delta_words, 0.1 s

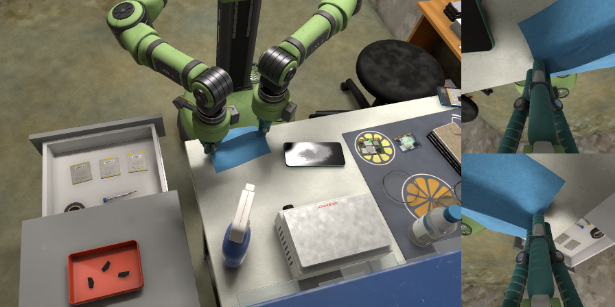R -10 762 467, -1 100 -1, -8 -1 -100, 4. L 128 762 530, 2 100 0, -91 1 -42, 4. Camera 1051, 5 86 51, 100 -5 0

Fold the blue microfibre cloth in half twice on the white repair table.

R left 8 up 22 away 28 cw 3 open 2 L left 6 up 22 away 22 cw 2 close 4
